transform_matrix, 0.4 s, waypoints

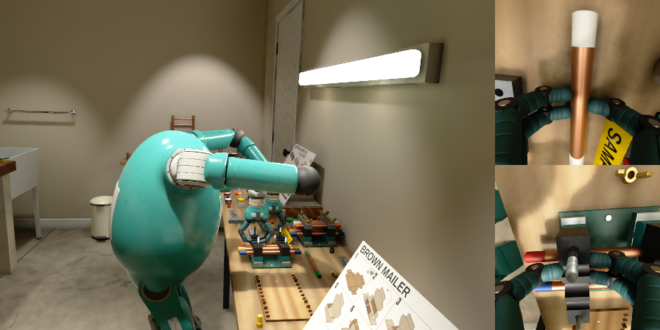R 287 -25 54, 0 -6 -100, 99 -15 1, 25, tips 0 -23 129, 12 18 131, -12 18 130. L 421 204 7, -1 0 -100, 100 -7 -1, 16, tips 0 19 129, 12 -13 130, -12 -13 130. Base. Camera -98 -1307 607, 25 95 -19, 97 -25 3
right matrix: 0.148 0.989 -0.004 0.287 0.987 -0.148 -0.065 -0.025 -0.065 0.006 -0.998 0.054; gripper: 0.025; thumb: 0.000 -0.023 0.129; index: 0.012 0.018 0.131; middle: -0.012 0.018 0.130
left matrix: 0.072 0.997 -0.007 0.421 0.997 -0.072 0.003 0.204 0.002 -0.007 -1.000 0.007; gripper: 0.016; thumb: 0.000 0.019 0.129; index: 0.012 -0.013 0.130; middle: -0.012 -0.013 0.130
base: 0.000 0.000 0.000

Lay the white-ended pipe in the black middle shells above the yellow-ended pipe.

right matrix: 0.149 0.989 -0.005 0.287 0.987 -0.149 -0.067 -0.025 -0.067 0.005 -0.998 0.054; gripper: 0.031; thumb: 0.000 -0.027 0.129; index: 0.012 0.022 0.130; middle: -0.012 0.022 0.130
left gripper: 0.001; thumb: 0.000 0.011 0.124; index: 0.012 -0.007 0.127; middle: -0.012 -0.004 0.127
